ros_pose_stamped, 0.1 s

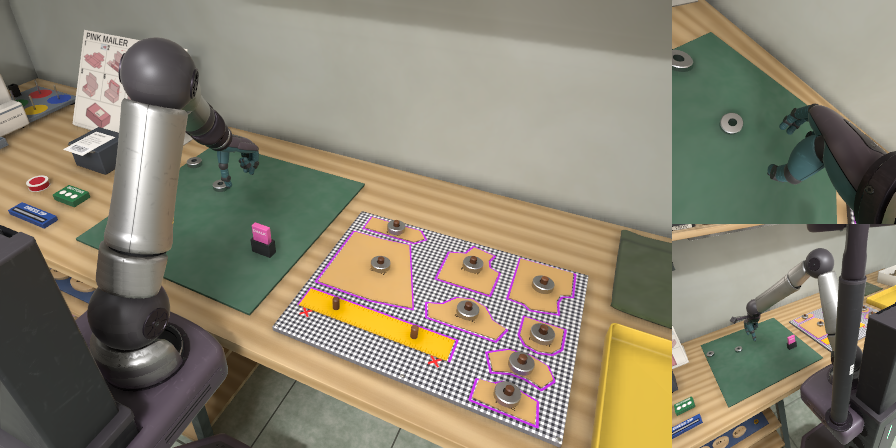R 565 175 83, -1 0 -100, 100 -8 -1, 60, tips 15 9 124, 24 84 125, 6 84 125, -10 40 66, -21 39 59. Base. Camera -257 -520 746, 70 36 -61, 45 -89 -1
pose: {position: {x: 0.5655, y: 0.1754, z: 0.0831}, orientation: {x: -0.735, y: -0.678, z: 0.005, w: 0.002}}
gripper: {position: 0.0599}
thumb: {thumb_x: 0.0146, thumb_y: 0.0092, thumb_z: 0.1243}
index: {index_x: 0.0236, index_y: 0.0840, index_z: 0.1253}
middle: {middle_x: 0.0062, middle_y: 0.0841, middle_z: 0.1251}
ring: {ring_x: -0.0097, ring_y: 0.0399, ring_z: 0.0657}
little: {little_x: -0.0214, little_y: 0.0388, little_z: 0.0594}
base: {forward: 0.0000, left: 0.0000, turn_left: 0.000}

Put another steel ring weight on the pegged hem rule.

pose: {position: {x: 0.5954, y: 0.2568, z: 0.0831}, orientation: {x: -0.676, y: -0.737, z: 0.000, w: 0.002}}
gripper: {position: 0.0602}
thumb: {thumb_x: 0.0147, thumb_y: 0.0093, thumb_z: 0.1243}
index: {index_x: 0.0236, index_y: 0.0839, index_z: 0.1253}
middle: {middle_x: 0.0060, middle_y: 0.0849, middle_z: 0.1255}
ring: {ring_x: -0.0098, ring_y: 0.0397, ring_z: 0.0661}
little: {little_x: -0.0211, little_y: 0.0388, little_z: 0.0595}
